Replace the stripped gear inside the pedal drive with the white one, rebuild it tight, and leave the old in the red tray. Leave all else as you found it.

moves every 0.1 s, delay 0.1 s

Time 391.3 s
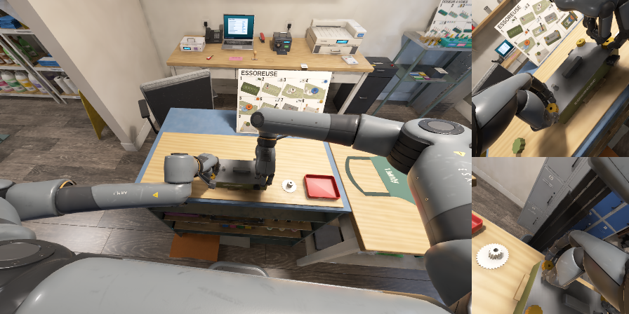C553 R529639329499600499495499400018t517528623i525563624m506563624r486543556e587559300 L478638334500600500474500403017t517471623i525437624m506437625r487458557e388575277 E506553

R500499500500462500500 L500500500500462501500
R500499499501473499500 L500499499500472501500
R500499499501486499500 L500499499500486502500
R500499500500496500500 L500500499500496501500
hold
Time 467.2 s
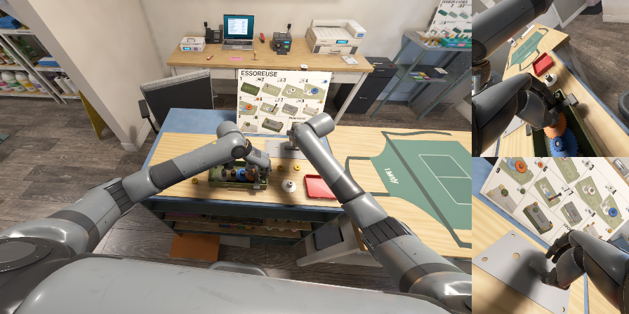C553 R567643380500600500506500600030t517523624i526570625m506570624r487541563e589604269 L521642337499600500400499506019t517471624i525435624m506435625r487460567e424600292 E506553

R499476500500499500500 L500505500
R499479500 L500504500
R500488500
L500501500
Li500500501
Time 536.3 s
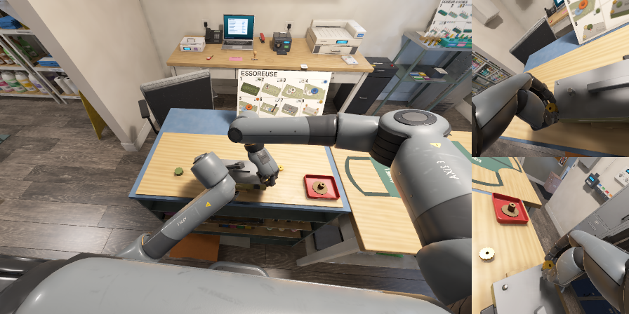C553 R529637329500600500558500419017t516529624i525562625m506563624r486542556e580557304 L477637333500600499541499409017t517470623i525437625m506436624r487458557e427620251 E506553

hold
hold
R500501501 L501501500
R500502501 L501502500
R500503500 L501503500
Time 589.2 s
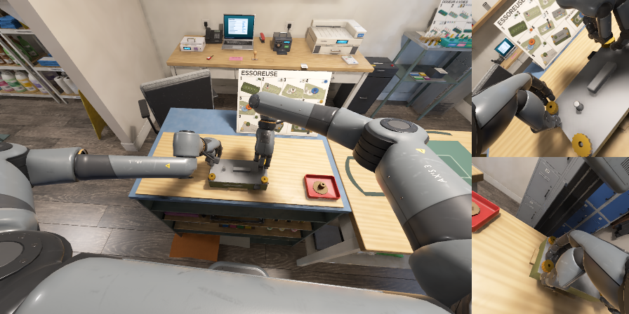C553 R530639350500600501488501401033t517522624i526572625m506572625r487540567e575562304 L479638353500600499476499403033t517478624i526428625m506429625r487460567e393564291 E506553

R500500500500454499500 L501500501501454501500
R500500499500463499500 L501500501500463501500e526521514
R500500499501478499500 L501500500500478502500
R500500499 L501500500500492502500
R500500500500499500500
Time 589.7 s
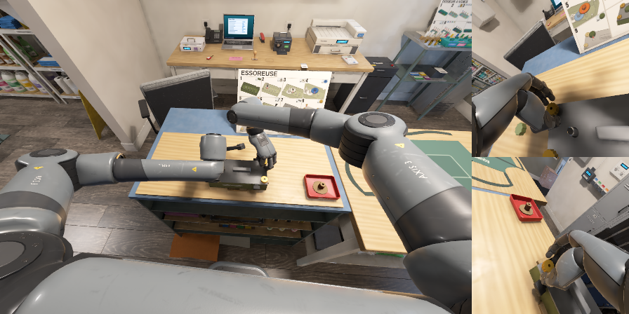C553 R530639349500600501552500414033t517522624i526572625m506572625r487540567e567560306 L479638354500600501540501409033t517478624i526428625m506429625r487460567e404576297 E506553

hold
hold
R500500499t500502500i500499500m500498500 L499500500t500498500i500503500m500503500
R500500499500501500500t500505500i500495500m500495500 L499499500500501500500t500495500i499506500m500506500
Rm500495500 Lt500495500i499506500
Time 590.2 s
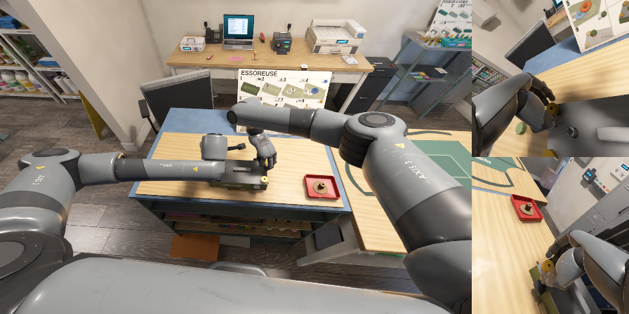C553 R530639349500600500552500414031t517523624i526571625m506571625r487540567e567560306 L479638354499600501541501409031t517477624i526430625m506430625r487460567e405577298 E506553

R500500500500501500500t500505500i500495500m500495500 Lt500495500i499507500m500506500
Rt500504500i500495500m500495500 L500500500500501500500t500496500i499507500m500506500
Rt500501500i500495500m500495500 Lt500496500i499507500m500506500
R500499499500501500500t500499500i500495500m500495500 Lt500501499i500501499m500506499
R500499499500503500500t500502500i500499500m500499500 L500501499500502500500t500496499i500505499m500502499
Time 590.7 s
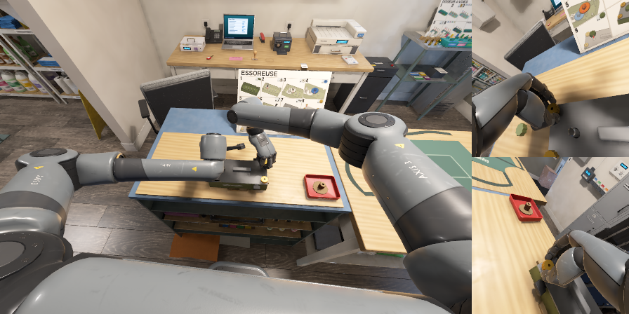C553 R530639349500600500550500414020t516527624i525564625m506563625r487540567e567561306 L479638354499600501539501408019t517473624i525437626m506438626r487460567e405576298 E506553

R500500500500511500500t501509498i500497499m500498499r500500499e500498500 L500501498500512500500t501490497i499508497m500504497r500500498
R500500500500522500500t502515496i500495498m500496497r500500497 L500500498500523500500t502483496i499510497m500506497r500500497
R500500500500534500500t502517495i499493498m500493497 L500500498499534500500t502483496i499511497m500508497
R500500500500544500500m500493497r500500497 L500500498499543500500t501484496i499511497r500500497
R501499499500547500500i499491497m500492497r500500497e525501494 L500500497500547500500r500500497e477470487
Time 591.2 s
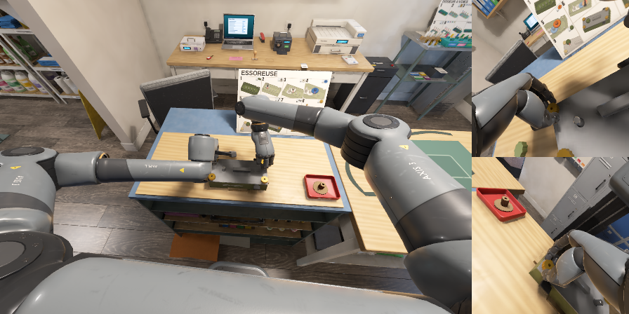C553 R530640349501600500511500401017t516530623i525564625m506563624r487540564e569561306 L479638354499600500499500400017t517471623i525437626m506439625r487460564e399571294 E506553

R501499499500547501500t502515496r500500497 L499500497500548499500i499512496
R500499499500546501500r500500497 L499501498499547499500m500508496r500500497
R500499499500543500500e538498485 L499501497499545500500
R500499499500536500500r500500497 L499500497499537500500
R500499499501530501500 L499501498499530499500r500499498
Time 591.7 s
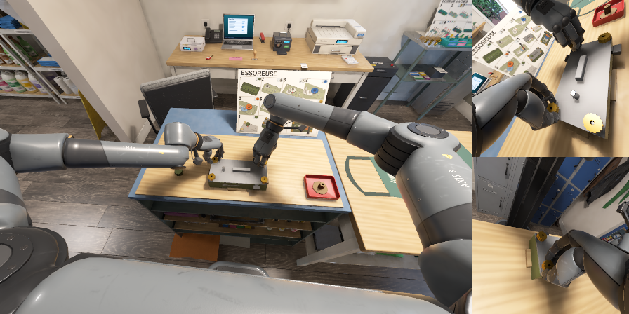C553 R530640349501600500432500427017t516530623i525563624m506563624r487540560e585562300 L479638354498600501423499437016t516470623i525437625m506438625r487460560e392555292 E506553

R500499498501526501500e525493488 L498501499500526499500
R500499498500525500500r500501499 L498500499500525500500
R500499499500525500500 L498500499499525501500r500499498
R499500499500530500500 L498501499499530501500e507518506
R500500499501536500500i499492498r500501499 L498500498500537501500
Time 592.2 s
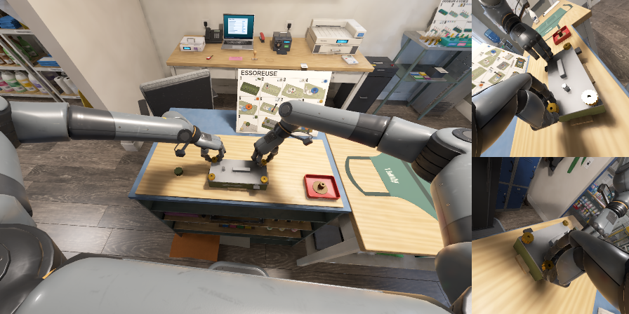C553 R530640349501600499404501471017t516529623i525563624m506562624r487541558e598559294 L479638354499600501401499483016t516471623i525437625m506438624r487458557e398544299 E506553

R500500499501537500500e522483484 L498500498499539500500
R500500499501536500500e514475490 L498500499499537500500
R500500499501534500500r500501499 L498500499499534500500
R500500499500530500500 L498500499499531501500
R500500499500528500500 L499500499500529501500
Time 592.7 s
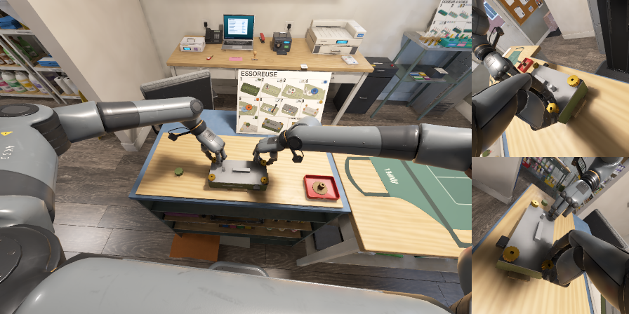C553 R530640349501600500407501538017t516530623i525564625m506563624r487542557e608550287 L479639353501600500413500549017t516471623i525437625m506438625r487458556e406555306 E506553

R499500499500529500500 L499500499500529501500t504485496r500499500
R499500498501531500500 L498500500500531501500
R499500498501537500500 L498500500500537501500e530503514
R499500499501544500500 L498500500500543501500
R499500499501547500500 L498500500500546501500t503487496i499510497m500506498e536497513
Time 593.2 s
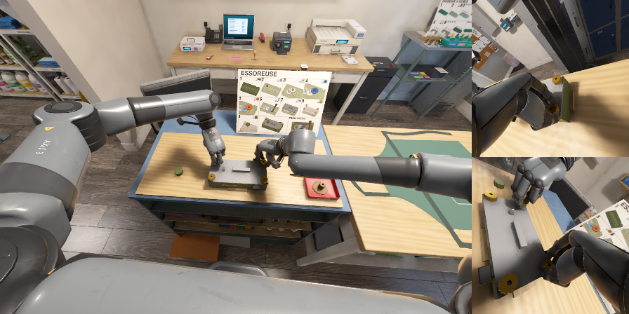C553 R529640348500600499447501585017t516530623i525564625m506563625r486543556e613559280 L479638353500600500460500592017t517471624i525438625m506439624r486457556e420558313 E506553

R499500499501548499500 L498500500500547500500t502488497i499509497
R499500500500548499500 L498500501501547500500t502489497m500505498
R499500500500547499500 L499500501501546500500t502488497e519496505
R499500500500540499500 L499500500500539501500t502486496m500506497
R500500500500530499500 L499500500500529501500t502484496i499510497m500507498
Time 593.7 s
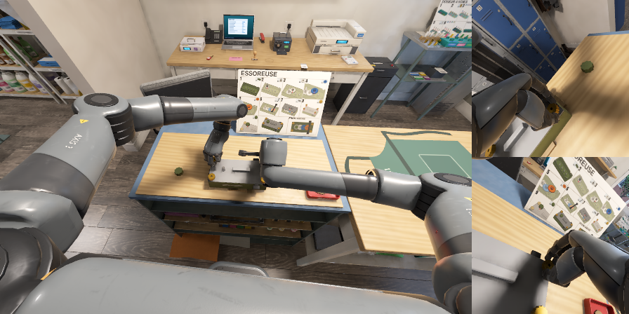C553 R529640349499600500532501595017t516530623i525564625m506563625r486543556e603577283 L479638354500600500546500589017t517472624i525438625m506439624r486457556e435558318 E506553

R500500500500517499500e486507508 L499500500500516500500
Lt503483495
Lm500506497
R500499500499500499500
hold
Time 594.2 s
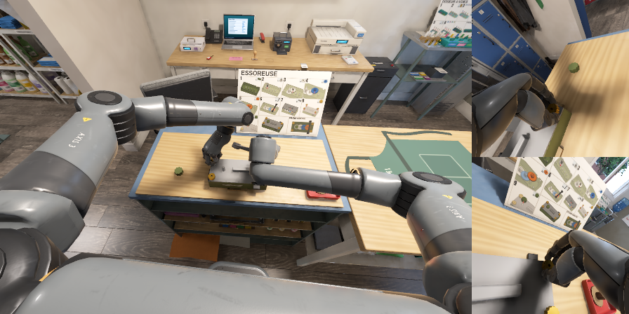C553 R529640349499600500551501586017t516530623i525564625m506563624r486543556e597581285 L479638353500600500563500577017t517472624i525438625m506440625r486457556e437557318 E506553

hold
L500500500500500500500
hold
L499500500
hold
Rt502513497i499493498m500494498 Lt502486496i499508497m500505498
Rt501506499i500497499m500497499 Lt501494499i500504499m500502499
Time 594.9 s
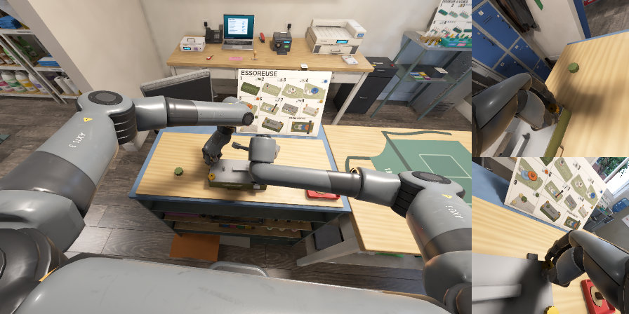C553 R529639349500600499551501586017t516530624i525564625m506563625r486543556e597581286 L479638353500600500564500577017t517472623i525438625m506439624r486457556e437557318 E506553

Rt500499500i500501500m500501500 L499500500501498500500t500501500i500499500m500499500
R500500500 Lt500501500i500499500
R500500500500498500500t500499500i500502500m500502500 L499500500500497500500t500501500i500498500m500498500
R500500500500489500500t500498500i500502500m500502500 L500500500500488499500t500502500i500498500m500498500
R500500499500477500500t500496500i500505500m500505500r500500501 L501500500500476499500t501504500i500495500m500495500
R500500498500464500500t500494500i501506500m500507500r500499505e527479488 L500500501500463500500t501507500i501492500m500491500r500501505
